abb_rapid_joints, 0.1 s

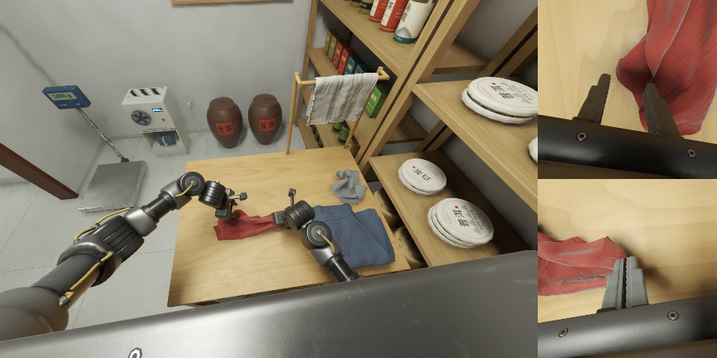R joints -2 3 -23 102 -3 -73 24, 454 -111 873, 40 15 -90, 8 -99 -13, 2. L joints 41 16 -61 73 -61 -43 12, 523 81 864, 18 -20 -96, -95 22 -23, 39. Torso joints 939. Base. Head -9 54. Camera 122 -11 1625, 58 -9 -81, -15 -99 0
T_ROB_R: MoveAbsJ [-1.8,3.1,-22.8,101.6,-3.4,-73.3,23.8], vmax, fine, tool0;
T_ROB_R: g_MoveTo 1.6;
T_ROB_L: MoveAbsJ [41.2,15.5,-61.1,72.8,-61.3,-43.3,12.1], vmax, fine, tool0;
T_ROB_L: g_MoveTo 39.3;
Set_torso [939.4];
Set_base [0.0,0.0,0.0];
Set_head [-8.5,54.4];

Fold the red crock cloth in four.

T_ROB_R: MoveAbsJ [-1.8,3.2,-22.9,101.5,-3.3,-73.3,23.9], vmax, fine, tool0;
T_ROB_R: g_MoveTo 0.0;
T_ROB_L: MoveAbsJ [37.5,18.0,-64.4,78.1,-51.6,-46.2,7.8], vmax, fine, tool0;
Set_head [-8.6,54.3];
